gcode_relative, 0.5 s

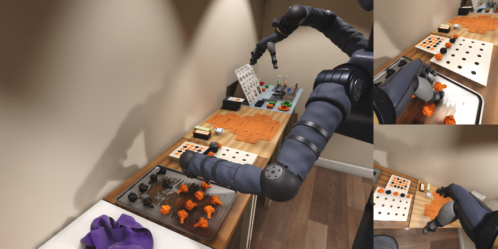R 440 34 476, 0 0 -100, 100 0 0, 96, tips 15 -12 123, 21 106 124, 4 106 125, -13 107 122, -28 104 102. L 425 386 63, -16 -48 -87, -95 32 0, 30, tips 15 -16 124, 15 -78 125, 7 -44 74, -10 -41 66, -22 -39 59. Base. Camera -187 1017 673, 69 -60 -40, -66 -75 1

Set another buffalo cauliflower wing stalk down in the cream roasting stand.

T2 G91 G1 X-1.9 Y1.7 Z-8.3 A0.0 B0.0 C0.0 S30.2
